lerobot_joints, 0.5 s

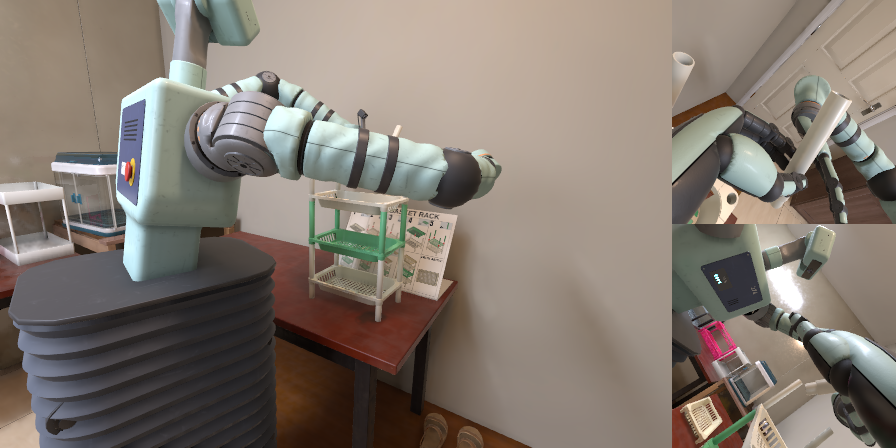R joints 68 58 -51 71 -59 122 34, 474 -180 1010, -29 70 -65, -51 46 72, 24, tips 47 87 63, 22 118 84, 4 129 85. L joints 128 31 -129 77 -113 -54 1, 514 -130 1083, -65 -75 -12, -73 56 39, 12, tips 12 -24 105, 20 -48 105, 5 -48 105. Torso joints 201. Base. Camera -145 -707 1109, 62 74 -24, 77 -64 2
{"right_j1.pos": 68.3, "right_j2.pos": 58.2, "right_j3.pos": -50.8, "right_j4.pos": 71.0, "right_j5.pos": -59.3, "right_j6.pos": 122.2, "right_j7.pos": 34.2, "right_grip.pos": 30, "right_thumb_x.pos": 47.0, "right_thumb_y.pos": 87.2, "right_thumb_z.pos": 62.5, "right_index_x.pos": 22.3, "right_index_y.pos": 118.4, "right_index_z.pos": 84.2, "right_middle_x.pos": 3.7, "right_middle_y.pos": 129.0, "right_middle_z.pos": 85.2, "left_j1.pos": 128.3, "left_j2.pos": 30.6, "left_j3.pos": -128.5, "left_j4.pos": 77.1, "left_j5.pos": -112.6, "left_j6.pos": -54.1, "left_j7.pos": 1.4, "left_grip.pos": 15, "left_thumb_x.pos": 11.6, "left_thumb_y.pos": -23.5, "left_thumb_z.pos": 104.6, "left_index_x.pos": 19.5, "left_index_y.pos": -48.4, "left_index_z.pos": 105.4, "left_middle_x.pos": 4.6, "left_middle_y.pos": -47.6, "left_middle_z.pos": 105.4, "t1.pos": 201.2, "forward.pos": 0.0, "left.pos": 0.0, "turn_left.pos": 0.0}

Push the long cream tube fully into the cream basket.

{"right_j1.pos": 86.6, "right_j2.pos": 51.7, "right_j3.pos": -59.4, "right_j4.pos": 65.7, "right_j5.pos": -73.4, "right_j6.pos": 133.4, "right_j7.pos": 38.1, "right_grip.pos": 30, "right_thumb_x.pos": 46.6, "right_thumb_y.pos": 86.9, "right_thumb_z.pos": 62.0, "right_index_x.pos": 22.7, "right_index_y.pos": 121.2, "right_index_z.pos": 80.4, "right_middle_x.pos": 3.7, "right_middle_y.pos": 129.0, "right_middle_z.pos": 85.2, "left_j1.pos": 126.2, "left_j2.pos": 25.8, "left_j3.pos": -130.9, "left_j4.pos": 75.2, "left_j5.pos": -116.1, "left_j6.pos": -47.1, "left_j7.pos": -9.1, "left_grip.pos": 0, "left_thumb_x.pos": 12.9, "left_thumb_y.pos": -39.6, "left_thumb_z.pos": 100.2, "left_index_x.pos": 18.3, "left_index_y.pos": -41.5, "left_index_z.pos": 102.3, "left_middle_x.pos": 4.3, "left_middle_y.pos": -39.4, "left_middle_z.pos": 101.5, "t1.pos": 200.9, "forward.pos": 0.0, "left.pos": 0.0, "turn_left.pos": 0.0}
